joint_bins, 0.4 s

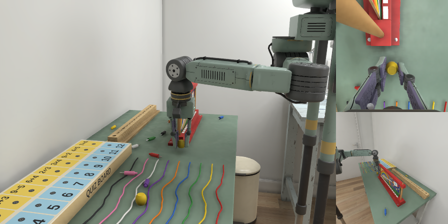R joints -95 89 88 118 -97 -89 66, 576 219 797, 0 -12 -99, -100 0 0, 23. Torso joints 610. Base. Camera 395 1236 1145, 21 -95 -23, -98 -22 0

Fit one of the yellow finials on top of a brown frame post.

131 150 94 120 93 107 126 0 128 128 128 128
